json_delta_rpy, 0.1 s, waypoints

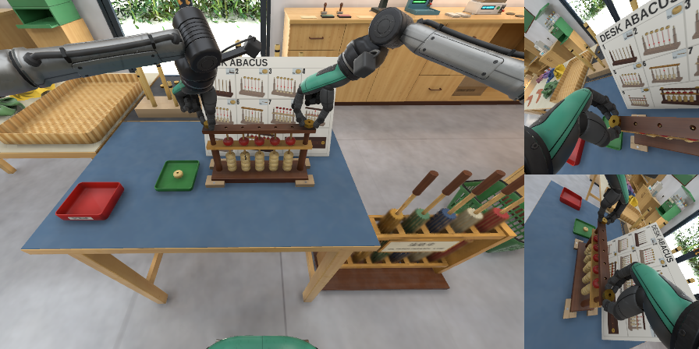R 598 -117 191, 0 -2 -100, 46 89 -2, 18, tips 15 31 124, 24 63 126, 7 64 125, -10 41 57, -22 41 51. L 597 134 192, 0 -1 -100, -85 -52 1, 18, tips 14 -29 124, 24 -61 125, 6 -61 125, -10 -41 56, -22 -41 51. Base. Camera 159 0 475, 68 0 -74, 0 -100 0

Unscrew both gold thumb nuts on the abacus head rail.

{"right": {"position": {"x": 0.6, "y": -1.9, "z": 0.2}, "rotation": {"roll": 0.5, "pitch": -0.8, "yaw": 49.1}, "grip": 0.04, "thumb": {"thumb_x": 1.1, "thumb_y": 15.6, "thumb_z": -5.1}, "index": {"index_x": -1.0, "index_y": -9.4, "index_z": -3.0}, "middle": {"middle_x": -0.2, "middle_y": -8.0, "middle_z": -3.1}, "ring": {"ring_x": 0.6, "ring_y": -0.4, "ring_z": 0.2}, "little": {"little_x": 0.4, "little_y": 0.1, "little_z": -0.2}}, "left": {"position": {"x": -1.7, "y": -2.4, "z": 0.6}, "rotation": {"roll": 0.2, "pitch": -0.4, "yaw": 48.8}, "grip": 0.04, "thumb": {"thumb_x": 1.7, "thumb_y": -16.5, "thumb_z": -4.2}, "index": {"index_x": -2.1, "index_y": 8.7, "index_z": -2.6}, "middle": {"middle_x": 0.0, "middle_y": 7.0, "middle_z": -3.0}, "ring": {"ring_x": -1.0, "ring_y": -1.9, "ring_z": -0.8}, "little": {"little_x": 0.3, "little_y": 0.0, "little_z": -0.2}}}
